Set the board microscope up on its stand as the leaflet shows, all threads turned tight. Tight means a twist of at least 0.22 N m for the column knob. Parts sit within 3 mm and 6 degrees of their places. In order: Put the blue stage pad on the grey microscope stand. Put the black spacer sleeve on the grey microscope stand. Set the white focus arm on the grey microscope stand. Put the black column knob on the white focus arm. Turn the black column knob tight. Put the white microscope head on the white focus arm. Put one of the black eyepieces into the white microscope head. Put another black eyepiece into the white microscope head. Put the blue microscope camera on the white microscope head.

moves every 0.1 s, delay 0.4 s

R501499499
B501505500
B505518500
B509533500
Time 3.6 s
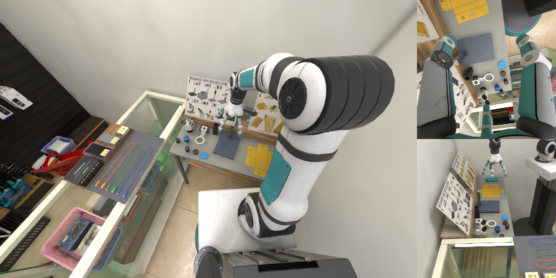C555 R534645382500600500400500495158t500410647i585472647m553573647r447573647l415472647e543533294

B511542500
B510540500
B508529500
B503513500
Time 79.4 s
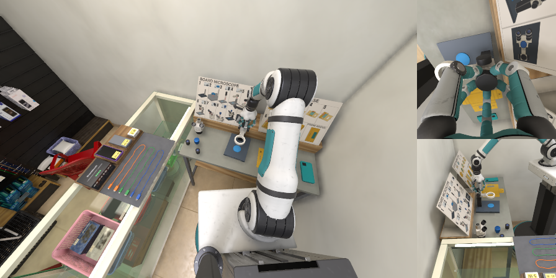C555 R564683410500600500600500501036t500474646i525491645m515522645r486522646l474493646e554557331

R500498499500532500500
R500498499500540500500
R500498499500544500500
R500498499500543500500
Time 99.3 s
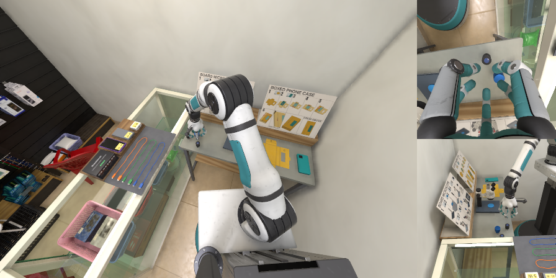C555 R481691395500600500484500599047t500468647i530490647m518525646r481525647l470490646e516560327

R501523499e499524501
R501524499e499524502
R501522499e499523502
R501519499e500521501
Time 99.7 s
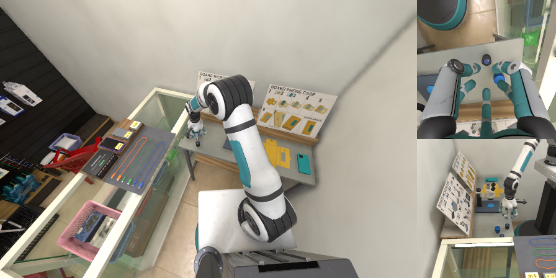C555 R481691395500600500484500599047t500468647i530490647m518525646r481525647l470490646e515559327

R501518499e500520500
R502517499e500520500
R501511499e501517498
R501504499
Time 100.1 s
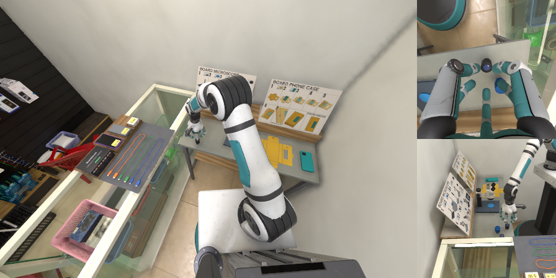C555 R481692395500600500484500599047t500468647i530490647m518525646r481525647l470490646e515560328

hold
hold
hold
hold
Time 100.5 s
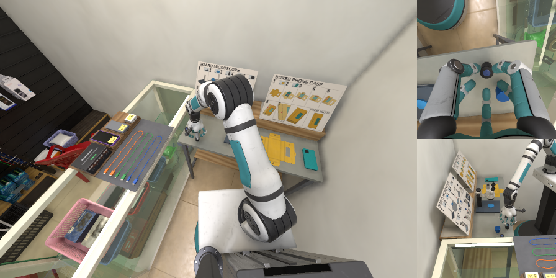C555 R481691395500600500484500599047t500468647i530490647m518525646r481525647l470490646e516559327

R501504500
R501510500
R501516500
R501519500
R501517500
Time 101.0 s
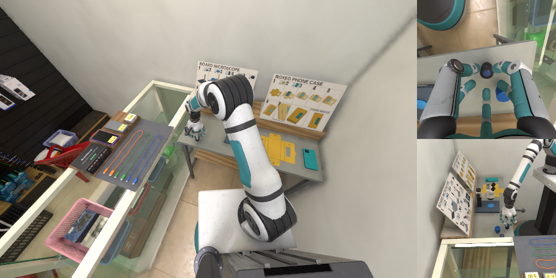C555 R481691395500600500484500599047t500468647i530490647m518525646r481525647l470490646e516560327

R501512499
hold
hold
R501499499
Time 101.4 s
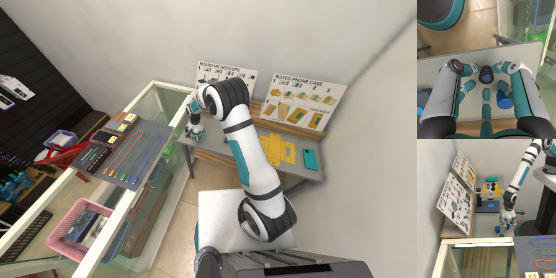C555 R481697396500600500484500599047t500468647i530490647m518525646r481525647l470490646e514564330

hold
Rt500502500i498501500m499499500r501499500l501501500
Rt500506500i495502500m498496500r503496500l504502500
hold
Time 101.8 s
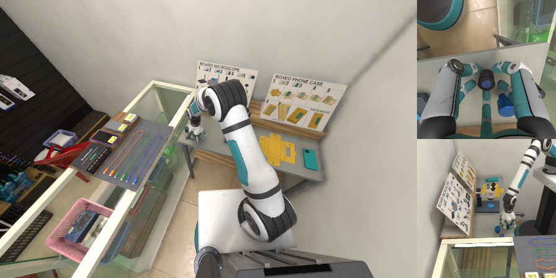C555 R481701396500600500484500599047t500468647i530490647m518525646r481525647l470490646e514565331

Rt500506500i495502500m497496500r503496500l505501500
Rt500506500i495501500m497496500r503496500l505501500
Rt500505500i495501500m497496500r503496500l505501500
Rt500506500i495501500m497496500r503496500l505502500
